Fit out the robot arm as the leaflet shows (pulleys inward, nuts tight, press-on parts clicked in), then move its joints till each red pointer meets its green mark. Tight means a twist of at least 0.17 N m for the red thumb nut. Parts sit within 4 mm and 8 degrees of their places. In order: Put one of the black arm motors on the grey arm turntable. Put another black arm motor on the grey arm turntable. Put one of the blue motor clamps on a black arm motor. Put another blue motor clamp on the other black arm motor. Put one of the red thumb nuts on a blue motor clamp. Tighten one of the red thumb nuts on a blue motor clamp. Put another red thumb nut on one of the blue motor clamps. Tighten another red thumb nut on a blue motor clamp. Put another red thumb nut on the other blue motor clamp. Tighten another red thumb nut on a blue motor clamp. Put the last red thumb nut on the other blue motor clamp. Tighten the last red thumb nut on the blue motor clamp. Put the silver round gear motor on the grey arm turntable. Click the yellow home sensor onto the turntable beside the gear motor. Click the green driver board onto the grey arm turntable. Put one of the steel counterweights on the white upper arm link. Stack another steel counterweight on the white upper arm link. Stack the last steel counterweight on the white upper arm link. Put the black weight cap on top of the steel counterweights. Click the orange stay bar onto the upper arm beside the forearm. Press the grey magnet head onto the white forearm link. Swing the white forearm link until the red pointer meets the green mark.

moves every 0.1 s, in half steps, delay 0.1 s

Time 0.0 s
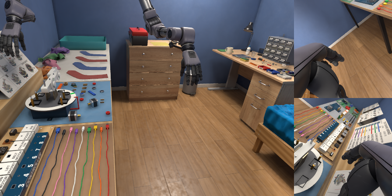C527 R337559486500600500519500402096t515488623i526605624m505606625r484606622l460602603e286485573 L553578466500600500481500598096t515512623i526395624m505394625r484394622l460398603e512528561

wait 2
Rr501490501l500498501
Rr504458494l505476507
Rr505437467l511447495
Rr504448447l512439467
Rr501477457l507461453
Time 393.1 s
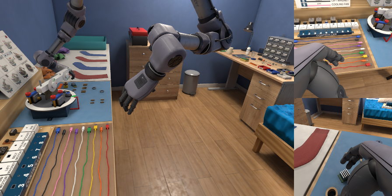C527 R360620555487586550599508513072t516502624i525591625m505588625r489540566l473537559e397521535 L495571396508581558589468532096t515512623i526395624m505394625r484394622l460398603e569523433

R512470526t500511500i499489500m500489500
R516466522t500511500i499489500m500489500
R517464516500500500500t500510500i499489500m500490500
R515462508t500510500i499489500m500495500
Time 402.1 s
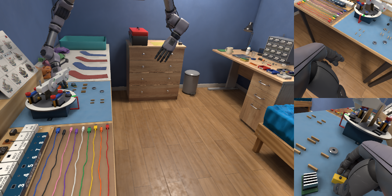C527 R360633546528596498528489405018t515529625i522561626m505563625r489540566l473537560e355515592 L526571557464581546539468586096t515512623i526395624m505394625r484394622l460398603e551523637

Rt500506500i499494500m500495500
Rt500502499i500498499m500494499
Rt500504499i500496499m500499500
Rt501511497i499493498m500497498r500500499l500500499
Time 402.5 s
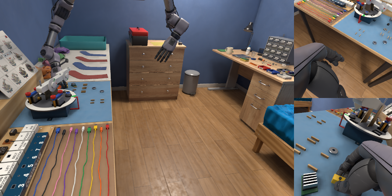C527 R360633546528596498528489405010t515533625i521557626m505559626r489540566l473537560e355515592 L526571557464581546539468586096t515512623i526395624m505394625r484394622l460398603e551523637

Rt501518494i499491497m500495497r500500497l500500497
Rt502521493i499489496m500492496
Rt502520493r500500497l500500497
Rr500500497l500500498
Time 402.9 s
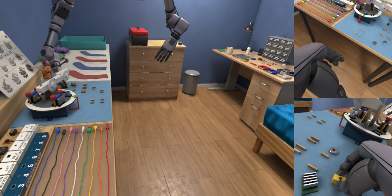C527 R360633546528596498528489405008t514534625i521557626m505558625r489540564l473537557e355515592 L526571557464581546539468586096t515512623i526395624m505394625r484394622l460398603e551523637

Ri499489496l500500498
Rr500500497l500500498
R500496500
R500476500r500501497l500501498
R502454501500498500500
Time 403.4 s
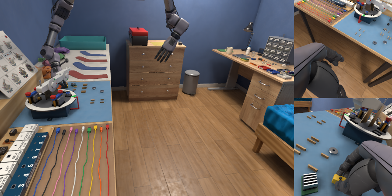C527 R360632546528596498528489405008t514534625i521557626m505558625r489540559l473537554e354515592 L526571557464581546539468586096t515512623i526395624m505394625r484394622l460398603e551523637

R510450507498484503500
R526458512493466502500t503519494r500501498l500501498
R540472520490448500500
R546484529490438500500
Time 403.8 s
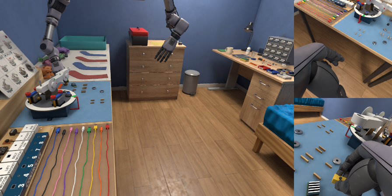C527 R363623548527596499540488409008t514534625i521557626m505558625r488541557l473539553e347505596 L526571557464581546539468586096t515512623i526395624m505394625r484394622l460398603e551523637

R546484535487432500500
R542482537488432499500
R538480536488430499500
R535480534488430499500
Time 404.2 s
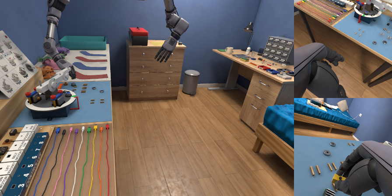C527 R373619556525597504582480446008t515534625i521557626m505558625r488542556l472539551e347504597 L526571557464581547539468586096t515512623i526395624m505394625r484394622l460398603e551523637

R531478528486432499500t503519493r500501500l500501500
R528478523486432499500
R525478514486432499500
R525478504481432498500
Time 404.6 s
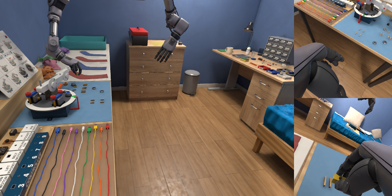C527 R380614562523597505597477497008t515535625i521557626m505558625r488543556l472540551e346503597 L526571557464581547539468586096t515512623i526395624m505394625r484394622l460398603e551523637

R526480489477432500500
R528484476476436502500
R532486454472440504500
R536488435466442505500
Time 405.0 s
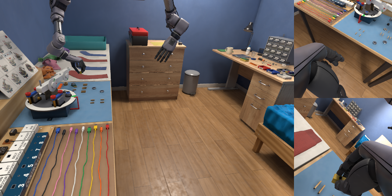C527 R386610559521598498586482548008t515535625i521557626m505558625r488543556l472540551e348506597 L526571557464581547539468586096t515512623i526395624m505394625r484394622l460398603e551523637

R542492417465446506500
R545494406466456509500
R544496401467466510500
R544496395470470513500
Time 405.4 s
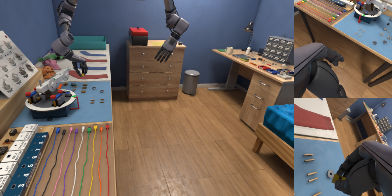C527 R395608539520596480561504579008t515535625i521557626m505558625r488543556l472540551e359518596 L526571557464581547539468586096t515512623i526395624m505394625r484394622l460398603e551523637

R541498396475476516500
R539500392480478520500
R529506392491478528500
R517510390502476537500
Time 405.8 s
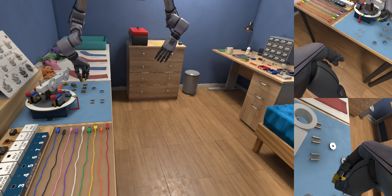C527 R403607516513594467543524587008t515535625i521557626m505558625r488543556l472540551e379533587 L526571558464581547539468586096t515512623i526395624m505394625r484394622l460398603e550523637

R496512399519476542500
R473514412535478544500
R462512437542484537500
R460510457546490529500
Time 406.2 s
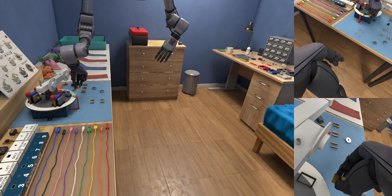C527 R400610497492598481522521595008t515535625i521557626m505558625r488543556l472540551e404540559 L526571557464581546539468586096t515512623i526395624m505394625r484394622l460398603e550523637

R460508477542498521500
R461504488536502512500i499487495
R460504500524504505500
R462504504508502503500
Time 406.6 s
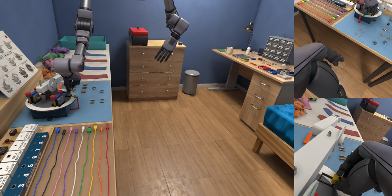C527 R390611492477596513517491598008t515535625i521557626m505558625r488543556l472540551e410532531 L526571557464581546539468586096t515512623i526395624m505394625r484394622l460398603e551523637

R472506507
hold
hold
R502500501
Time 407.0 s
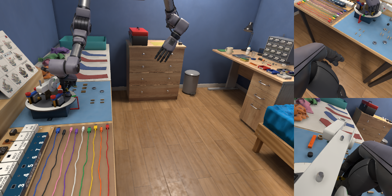C527 R385612492476596515518490598008t515535625i521557626m505558625r488543556l472540551e408530527 L526571557464581546539468586096t515512623i526395624m505394625r484394622l460398603e551523637

hold
hold
R500502503492500501500
R502504507480498503500
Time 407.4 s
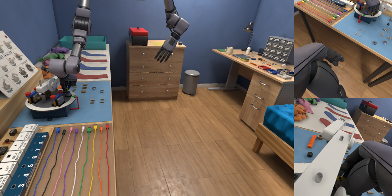C527 R385612493476596515518490598008t515535625i521557626m505558625r488543556l472540551e408530528 L526571557464581546539468586096t515512623i526395624m505394625r484394622l460398603e551523637

R502504511483498502500
hold
R500502497
R500506497
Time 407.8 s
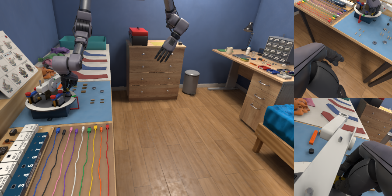C527 R386613494474597505517500599008t515535625i521557626m505558625r488543556l472540551e406535537 L526571557464581547539468586096t515512623i526395624m505394625r484394622l460398603e551523637

R500508500
R500506500
hold
hold
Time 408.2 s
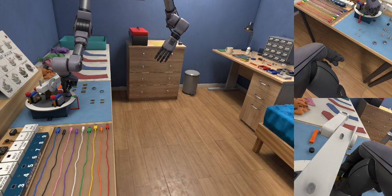C527 R386614493474597505517500599008t515534625i521557626m505558625r488543556l472540551e406534536 L526571557464581546539468586096t515512623i526395624m505394625r484394622l460398603e551523637

Rt502512496i499492497m500496498
Rt500503499i500498499m500499499
Rt500499500i500501500m500501500
hold
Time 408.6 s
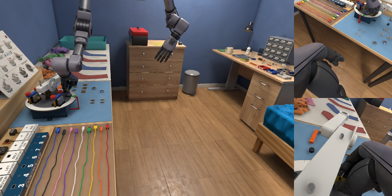C527 R386614493474597505517500599009t515533625i521557626m505558625r488543556l472540551e406534536 L526571557464581546539468586096t515512623i526395624m505394625r484394622l460398603e551523637

R499502502i500501500m500501500
Rt500500499i500501500m500501500
Rt500497500i500504500m500504500
Rt500494499i501508499m500507500r500499504l500499503
Rm500505500r500498506l501498505
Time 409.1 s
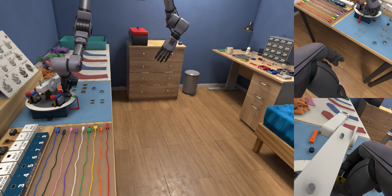C527 R386614493475597505517500599012t515532625i521559626m505559625r488543556l472540551e406534536 L526571557464581546539468586096t515512623i526395624m505394625r484394622l460398603e551523637

Rt500498500i500504500r500497507l501498506
Rt500501500r500499505
Rr500499504l500500503
Rl500500502
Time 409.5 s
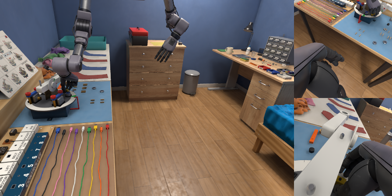C527 R385614494474597505517500599023t515527624i522566626m505565625r489540563l473538557e406534536 L526571557464581546539468586096t515512623i526395624m505394625r484394622l460398603e551523637

Rt500501500
hold
R501494498t500502500i500496499m500498500
R500476500t500504500i499493499m500496500
R497466498500506507500t500504500
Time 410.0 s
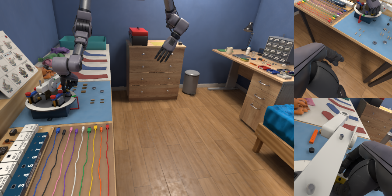C527 R386614493474597505517500599021t515529624i522565626m505565625r489540566l473538559e406534536 L526571557464581546539468586096t515512623i526395624m505394625r484394622l460398603e551523637

R494480495496520522500t500504500i500496500m500496500
R493494492494530531500t500504500i500496500m500496500
R494500495497528528500t500504500i500496500m500496500
R494502495498518519500t500504500i500496500m500496500
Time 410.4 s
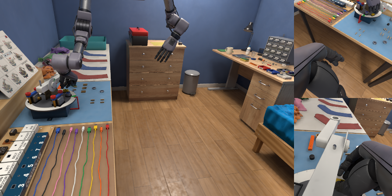C527 R384609493462592506530506595010t515534624i521558625m505560625r489540566l473538559e406534536 L526571557464581546539468586096t515512623i526395624m505394625r484394622l460398603e551523637

R498500496500508510500t500504500i500496500m500496500
R498500499t500504500i500496500m500496500
R500504500t500504500i500496500m500495500
R500508500t500504500m500496500
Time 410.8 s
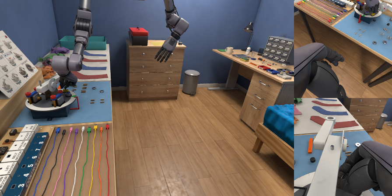C527 R383609492454588510537509592000t515539624i521553625m505554625r489540566l473538559e407533534 L526571557464581546539468586096t515512623i526395624m505394625r484394622l460398603e551523637

R502512501t500502500m500499500
R501512506t501513495i499492497m500496498r500501499l500500499
Rt502514495m500497499r500500497l500500497
R499506504t501505499i500497499m500502502r500500497
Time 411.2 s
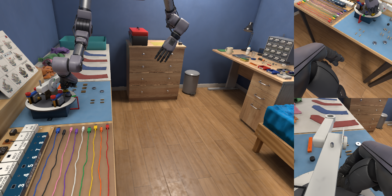C527 R383611492454588510537509592000t515541624i521551625m505547622r489540565l473538559e408533533 L526571557464581546539468586096t515512623i526395624m505394625r484394622l460398603e551523637

Rm500503502r500500497
Rr500500497l500500498
Rt500505498r500501498l500501498
hold
R501508506
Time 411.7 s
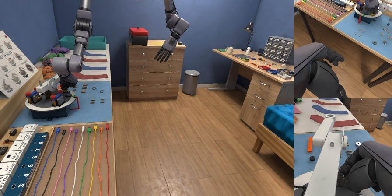C527 R383611492454589509537509592000t515541625i521551625m505547622r489540561l473538555e408533533 L526571557464581546539468586096t515512623i526395624m505394625r484394622l460398603e551523637

R501512508
R500516510
R500520513
R500522513m500505504
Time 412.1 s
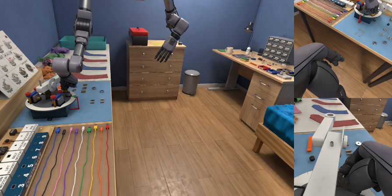C527 R383612492454588509537509592000t515540625i521551625m505545621r489541560l473539554e408533533 L526571557464581546539468586096t515512623i526395624m505394625r484394622l460398603e551523637

R499522514t500505498
R498516509
R499508504
R497502500t501519493i499492497m500502503l500500501
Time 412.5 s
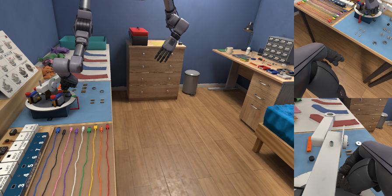C527 R383612493454589509537509592000t516539624i521550625m505543619r489541560l473539554e408533534 L526571557464581546539468586096t515512623i526395624m505394625r484394622l460398603e551523637

R497498498t504532484i499484492m500495498r500500499l500500499
R498498499t505538479i498480490m500491495r500501498l500501498
Rr500501497
Rl500501498
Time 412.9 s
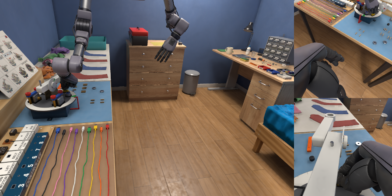C527 R383612492455589509537509593000t515544623i521551625m505544621r488541560l473539554e408533533 L526571557464581546539468586096t515512623i526395624m505394625r484394622l460398603e551523637

Rr500501498l500501498
Rt504526486i499483492m500494497r500501498l500501498
Rt502518491i499487495m500497499r500501498l500501498
Rt501510495i499492497m500501501r500501498l500501498
R500498500t500506496i500494498m500503502r500501498
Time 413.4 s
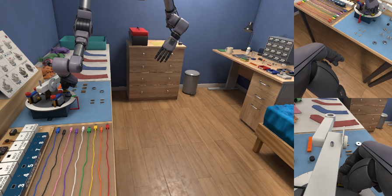C527 R383612492454588510537509593000t515545623i521553626m505544621r488543556l472541550e408533533 L526571557464581546539468586096t515512623i526395624m505394625r484394622l460398603e551523637

R507488500t499500498i500499499m500508503r500499501l500499501
R513480500t499490500i501509501m500515504r500497506l500499505
R522484501t499483501i501514501m500520504r500498507l501498506
R524494505i501515501m500517503r500498509l501498508
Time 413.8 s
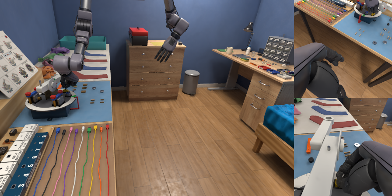C527 R384609492455589509537509593000t515542622i521554626m505550623r488542557l472540551e408534534 L526571557464581547539468586096t515512623i526395624m505394625r484394622l460398603e551523637

R516498505i501508500
Rt500497500i500502499m500503500r500499504
hold
Rt500501500i500499499m500499499
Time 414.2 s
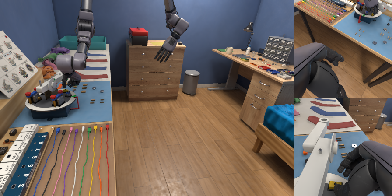C527 R388608493454588510537509593025t514527623i522567626m505566626r489540566l473538559e410535536 L526571557464581546539468586096t515512623i526395624m505394625r484394622l460398603e551523637

R501500498498504499500t500498501i500502500m500502500
R510502497498518496500t500495501i501506500m500506500
R518504496496536495500t500494501m500507500
R526506495495554494500t501496500
R531506498493564492500m500501500
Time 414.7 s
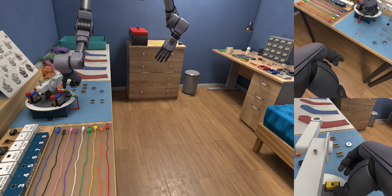C527 R390609493458590514550510586033t514523624i523571626m505571626r489540566l473538559e408534534 L526571557464581546539468586096t515512623i526395624m505394625r484394622l460398603e551523637

R530508503490568493500
R531508508490568493500
R530508513489568494500
R528510516488570496500
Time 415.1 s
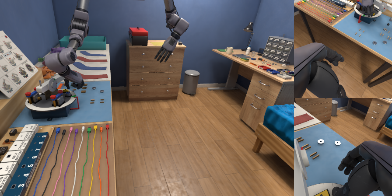C527 R397610494472592526585511551036t515521624i523572626m505572625r489540566l473538559e399534538 L526571557464581546539468586096t515512623i526395624m505394625r484394622l460398603e551523637

R526510522487568498500
R525508526487568498500
R523506532487568500500
R520504537489570502500
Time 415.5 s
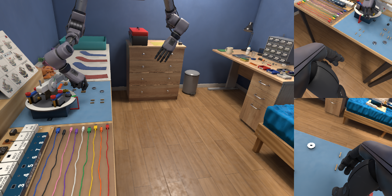C527 R403612497486595528599513508036t515521624i523572626m505572625r489540566l473538559e388537556 L526571557464581547539468586096t515512623i526395624m505394625r484394622l460398603e551523637

R519502542489568502500
R515500546488568503500
R512498551488568506500
R509496554490570507500
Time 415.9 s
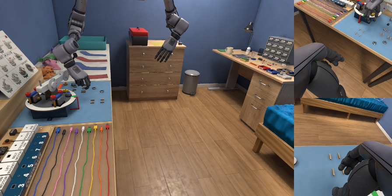C527 R408612506499597524586513451036t515521624i523572626m505572625r489540566l473538559e382535580 L526571557464581547539468586096t515512623i526395624m505394625r484394622l460398603e551523637

R507492558491570508500
R502488561491570508500
R496486562491568508500
R491486566493568510500
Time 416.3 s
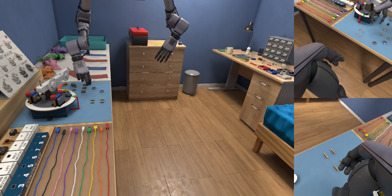C527 R410611517503598518554513417036t515521624i523572626m505572625r489540566l473538559e388530605 L526571557464581547539468586096t515512623i526395624m505394625r484394622l460398603e551523637

R486486569494568511500
R478490569496566509500
R472494564496558509500
R470498560496550509500
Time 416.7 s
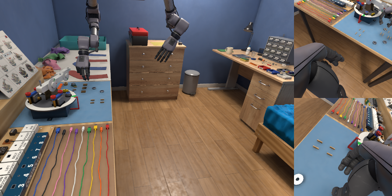C527 R407608531505599511505511401036t515521624i523572626m505572625r489540566l473538559e402522624 L526571557464581547539468586096t515512623i526395624m505394625r484394622l460398603e551523637

R467506558494544508500
R462512554495538506500
R456518549495534506500
R449524544494530505500
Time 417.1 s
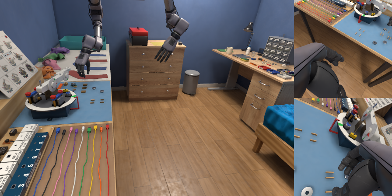C527 R400608543503600507468507405036t515521624i523572626m505572625r489540566l473538559e403514632 L526571557464581547539468586096t515512623i526395624m505394625r484394622l460398603e551523637

R442532541494526505500
R432536537493522502500
R426542529493518502500
R423542522493516502500
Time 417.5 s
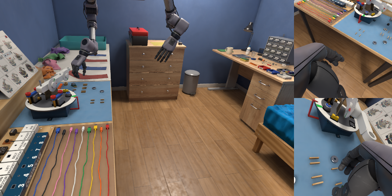C527 R386615553500600501447501415036t515521624i523572626m505572625r489540566l473538559e392511632 L526571557464581546539468586096t515512623i526395624m505394625r484394622l460398603e551523637

R440534513493512502500
R460524507496506502500
R479512502
hold
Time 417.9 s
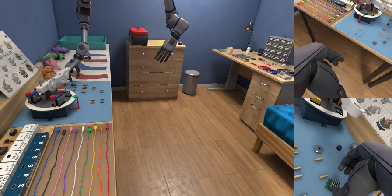C527 R372623557498600497440497420036t515521624i523572626m505572625r489540566l473538559e382512627 L526571557464581546539468586096t515512623i526395624m505394625r484394622l460398603e551523637

R500500500
hold
R500502500
R499516502
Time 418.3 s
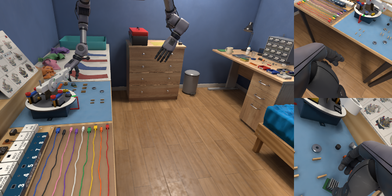C527 R371623557498600497440497420036t515521624i523572626m505572625r489540566l473538559e381512626 L526571557464581546539468586096t515512623i526395624m505394625r484394622l460398603e551523637

R497532500500498500500
R497536500499496502500
R497532500
R499528502
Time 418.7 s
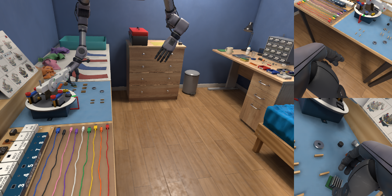C527 R371628557498600497441496419036t515521624i523572626m505572625r489540566l473538559e381516623 L526571557464581546539468586096t515512623i526395624m505394625r484394622l460398603e551523637

R500520500
hold
hold
Rt500502501i500497500m500498500
